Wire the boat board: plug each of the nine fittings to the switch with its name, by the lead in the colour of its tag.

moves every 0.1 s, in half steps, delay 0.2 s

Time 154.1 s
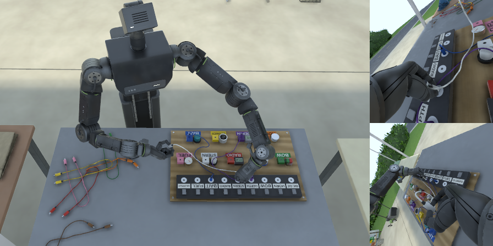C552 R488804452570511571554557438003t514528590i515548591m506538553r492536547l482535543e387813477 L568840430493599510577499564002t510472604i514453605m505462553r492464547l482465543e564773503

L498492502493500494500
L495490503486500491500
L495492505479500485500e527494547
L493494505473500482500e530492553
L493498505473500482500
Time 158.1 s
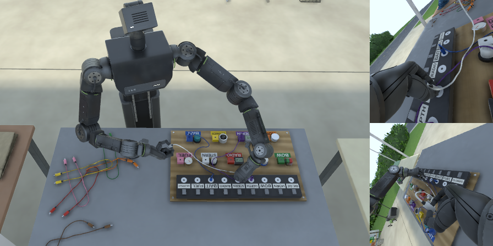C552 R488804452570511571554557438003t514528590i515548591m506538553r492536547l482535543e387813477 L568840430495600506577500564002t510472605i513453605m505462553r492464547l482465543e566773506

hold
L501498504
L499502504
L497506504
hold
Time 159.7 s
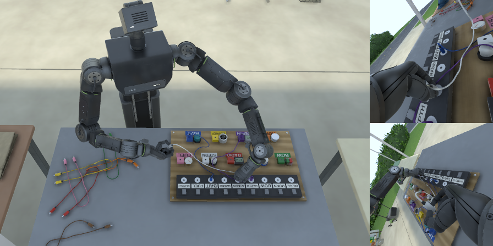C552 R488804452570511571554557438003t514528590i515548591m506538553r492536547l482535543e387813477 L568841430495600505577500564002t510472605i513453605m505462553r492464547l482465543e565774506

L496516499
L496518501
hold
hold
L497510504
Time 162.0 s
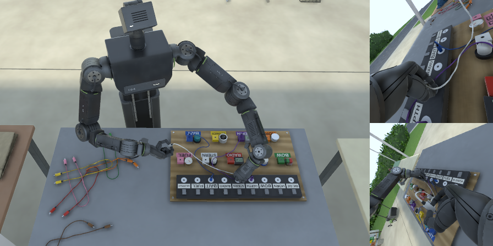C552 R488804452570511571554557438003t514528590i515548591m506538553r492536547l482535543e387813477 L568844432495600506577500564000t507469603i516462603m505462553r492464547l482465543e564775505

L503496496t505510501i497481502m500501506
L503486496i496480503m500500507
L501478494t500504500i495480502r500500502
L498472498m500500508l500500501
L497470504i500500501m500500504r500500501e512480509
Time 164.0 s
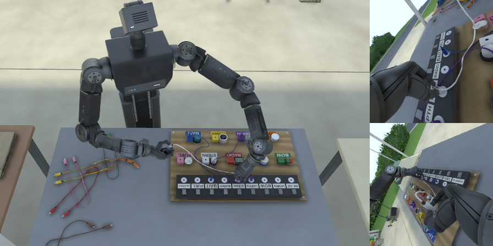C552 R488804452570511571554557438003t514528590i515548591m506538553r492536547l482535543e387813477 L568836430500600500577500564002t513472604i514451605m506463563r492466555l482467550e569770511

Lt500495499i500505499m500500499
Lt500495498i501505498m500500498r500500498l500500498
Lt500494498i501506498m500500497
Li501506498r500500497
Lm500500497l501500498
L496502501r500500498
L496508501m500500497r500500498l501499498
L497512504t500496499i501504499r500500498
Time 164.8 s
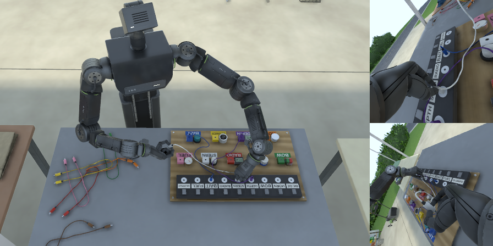C552 R488804452570511571554557438003t514528590i515548591m506538553r492536547l482535543e387813477 L568836430500600500577500564000t513468604i514455605m505463559r492466553l482467548e569770511

L497514504t500497499i500503499m500500498r500499498
L499516504i500502499l500499499
L499516504t500498500m500500501r500499500
L499516504i500501500r500500501l500500501
L500516502t501495499i501504499
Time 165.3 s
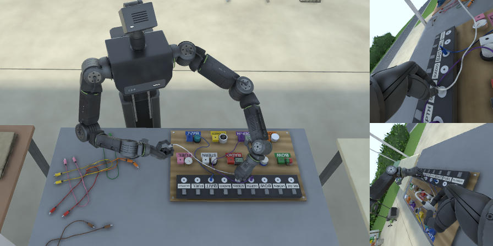C552 R488804452570511571554557438003t514528590i515548591m506538553r492536547l482535543e387813477 L568837430500600500577500564000t512469604i514455605m505463556r492465550l483466546e568771510

L500518502t501494498i501505498r499500500l500501500
L500522502t501495499i501504499m500500499l500500499
Lt501496499i500502499r500500499
Lt501494499i500504499
Lt501493498i500505498
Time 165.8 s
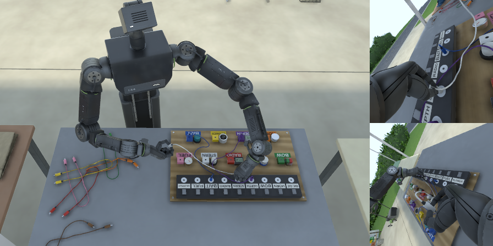C552 R488804452570511571554557438003t514528590i515548591m506538553r492536547l482535543e387813477 L568838430500600499577500564000t512470604i514455604m505463557r491465551l482466546e568772510

Lm500500499r500499499
Li501505498l500500499
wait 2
Lt501497499i500501500m500500501r500501501l501500501
Lt501504500i499492501m500501503r500500502l501501503
Lt501509501i499487501m500502504r500502504l500501503
Lt501510501i499485501m500501504r500502503
Lt501511501i499486501m500501503r500502503l500500501
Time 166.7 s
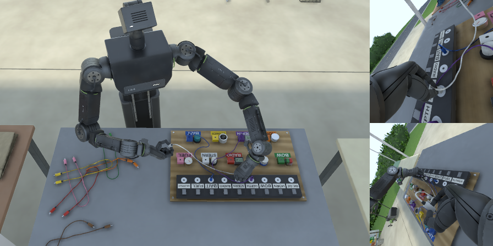C552 R488804452570511571554557438003t514528590i515548591m506538553r492536547l482535543e387813477 L568839430500600499577500564000t512471603i514454604m505463557r492465551l482467546e568772509

L498502502t500505500i499495500m500500502r500500502l500500501
Lt500501500i499500500l500500501
L495492505i500502500m500499502l500500501
L495486503m500499501r500499501l501500501
L493472503l501500501
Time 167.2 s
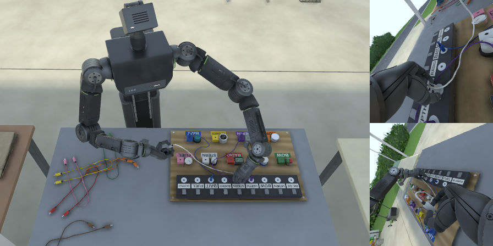C552 R488804452570511571554557438003t514528590i515548591m506538553r492536547l482535543e387813477 L568841430500600500577500564016t513481604i512440605m505465561r492467554l482467548e567773510

L485444505r500500501l500500501
L472416508l500500501
L446390513
L421376516e532442541
L397374521503498505500
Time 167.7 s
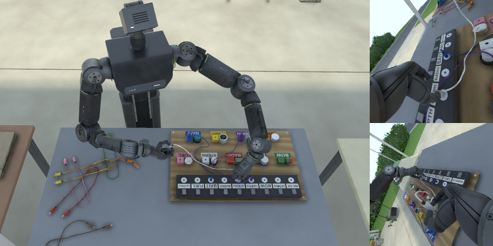C552 R488804452570511571554557438003t514528590i515548591m506538553r492536547l482535543e387813477 L566832430500600500577500564015t513480604i513441605m505464562r492466556l482467550e570770513

L379378524506494511500
L366390527511492517500
L357398527514488521500
L351410530519488526500
L346418531522488531500
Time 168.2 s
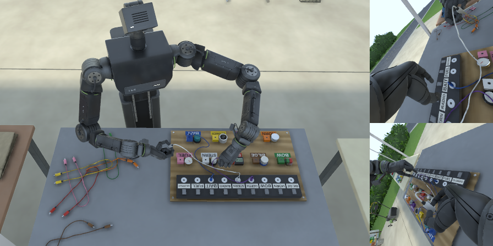C552 R488804452570511571554557438003t514528590i515548591m506538553r492536547l482535543e387813477 L545809434496600503575502566015t513480604i513441605m505464562r492466556l482467550e575760519

L340430532528488534500e491492465
L340440532533490540500e485496454
L344456533538492541500e480508449
L354470533538494543500e476520450
L379490530535498538500e476530458
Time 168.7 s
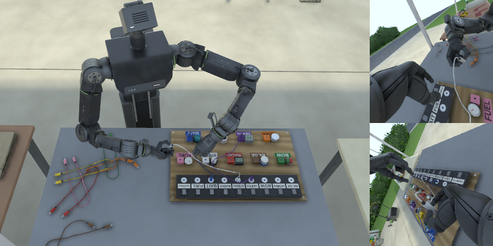C552 R488804452570511571554557438003t514528590i515548591m506538553r492536547l482535543e387813477 L514794440474595517568505573015t513480604i513441605m505464562r492466556l482467550e575757516

L411504526526500530500e481528472
L443510519518500520500
L468510514
hold
L493502505
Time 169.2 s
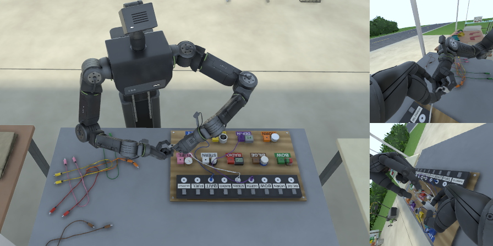C552 R488804452570511571554557438003t514528590i515548591m506538553r492536547l482535543e387813477 L494793445455582534566505575015t513480604i513441605m505464562r492466556l482467550e571761508

hold
hold
Rt501506499i501493496
hold
hold
hold
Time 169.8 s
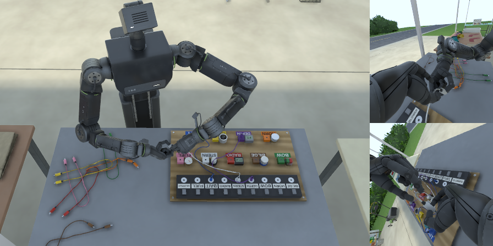C552 R488804452570511571554557438003t514528590i515548591m506538553r492536547l482535543e387813477 L493793445454581535566505575015t513480604i513441605m505464562r492466556l482467550e571762508

L500500502
hold
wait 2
L497504505498498500500
L492510511496498499500
Rt501507497i501494497 L489516514494498499500
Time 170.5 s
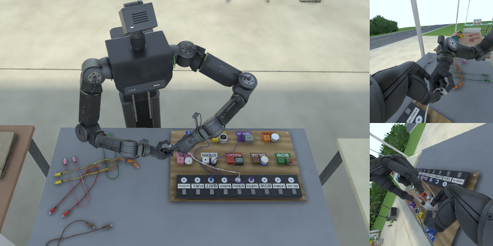C552 R488804452570511571554557438003t514527591i516548590m506538553r492536547l482535543e387813477 L493793445454581535566505575015t513480604i513441605m505464562r492466556l482467550e571762508

L484522517494498501500
L485524515
L483526515
L485522511
L487520512
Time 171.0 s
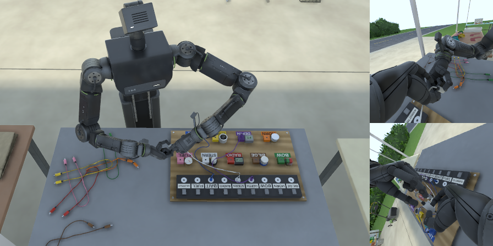C552 R488804452570511571554557438003t514527591i516548591m506538553r492536547l482535543e387813477 L491797447453582532565508576015t513480604i513441605m505464562r492466556l482467550e571763510

L490514508
hold
L495504503
hold
hold
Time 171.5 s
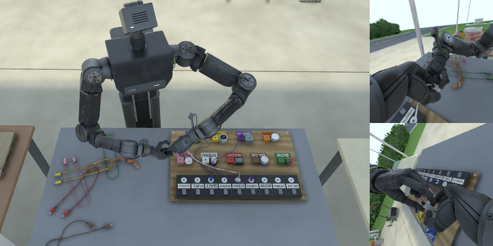C552 R488804452570511571554557438003t514527591i516548591m506538553r492536547l482535543e387813477 L489800449453582532565508576015t513480604i513441605m505464562r492466556l482467550e571765511

hold
Lt500498500i500502500
Rt502508496i501495498 L497498504t500496500i500504500
Lt500496500
Lt500496500i500504500
Lt500496500i500504500
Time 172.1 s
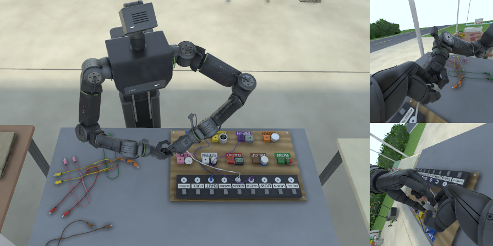C552 R488804452570511571554557438003t515527591i515548591m506538553r492536547l482535543e387813477 L489801449453582532565508576012t513478604i513443605m505464562r492466556l482467550e571765510

Li500504500
Lt500496500i500504500
Lt499496500i500504500
Li500505500
Lt500499500i500501500
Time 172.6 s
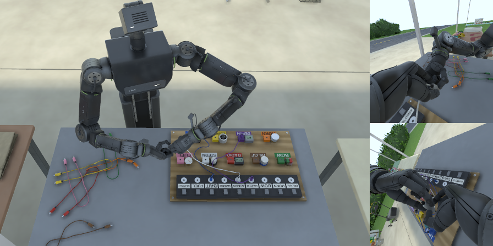C552 R488804452570511571554557438003t515528591i516548591m506538553r492536547l482535543e387813477 L489801449453582532565508576004t513473604i513448605m505464562r492466556l482467550e571765511

Lt501495498i501506498r500500499
Lt501489497i502511496m500500498r500500498l500500498
Lt501487496i502514495m500500497r500500497l501500498
hold
Lm500500497r500500498l501500498
Lr500500498
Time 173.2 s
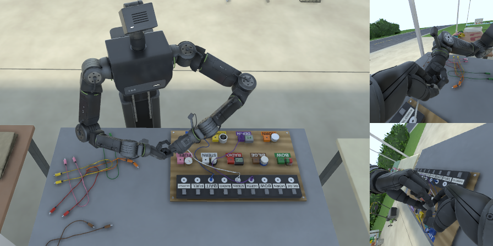C552 R488804452570511571554557438003t515528591i516548591m506538553r492536547l482535543e387813477 L489801449453582532565508576001t513471604i513451605m505463560r492466554l482467548e571765511

Lm500500497r500500498l500500498
hold
Rt500507497i501494497 Lm500500497r500500498l500500498
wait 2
Lm500500498r500499498l500499499
hold
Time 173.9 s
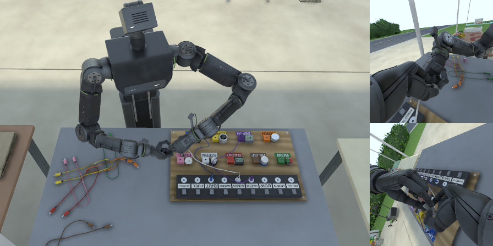C552 R488804452570511571554557438003t515528591i515548591m506538553r492536547l482535543e387813477 L488801449453582532565508576002t513471604i513451605m506463556r492467550l482467545e571765511

hold
Lm500499498r499499499l500499499
hold
hold
hold
Lr500499499
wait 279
Rt500507496i501495498
Rt500503498i500498499
Rt500499500i500500499
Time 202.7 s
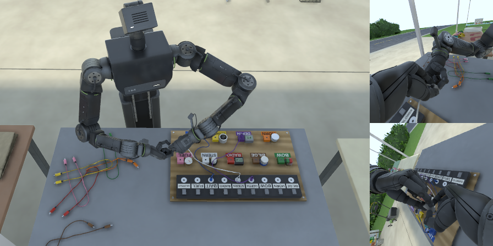C552 R488804452570511571554557438003t515528591i515548591m506538553r492536547l482535543e387813477 L488801449453582532565508576002t513471604i513451605m506462553r491464547l482465543e571765511

Ri500501499
Rt500498500i500502500
Rt500498500i500502500
Rt500496501i500504500
Rt500495500i499506500m500499504r500499503l500498502
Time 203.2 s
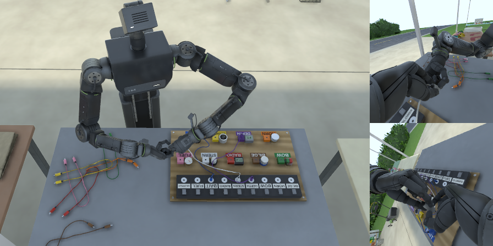C552 R488804452570511571554557438005t514526591i515550591m506538553r492536547l482535543e387813477 L488801449453582532565508576002t513471604i513451605m506462553r491464547l482465543e571765511

Rt500497500m500500505l500499502
Ri499504500r500498506l500498505
Rm499500505r500499503l500499503
R494498499l500500501 L500496500
R489498494m500499504r500500502l501500501 L502490498
